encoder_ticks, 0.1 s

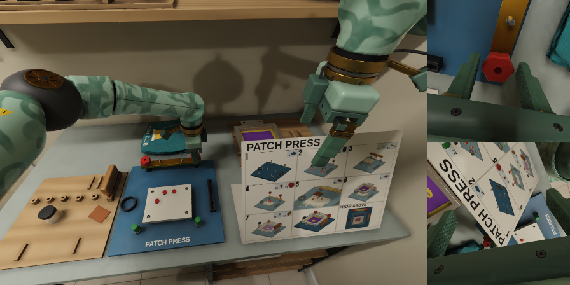R joints 128 46 -99 117 -102 113 -48, 396 -186 325, 0 0 -100, -99 17 0, 110. L joints 103 9 -124 68 130 -74 173, 558 78 75, 0 0 -100, 99 16 1, 45. Torso joints 331. Base. Camera 150 2 550, 71 1 -71, 2 -100 0
3506,2570,919,3378,884,3333,1506,110,3224,2151,639,2826,3524,1211,4013,45,331,0,0,2048

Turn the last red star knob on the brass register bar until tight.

3506,2570,919,3378,884,3333,1506,110,3225,2150,639,2826,3524,1210,4016,45,331,0,0,2048
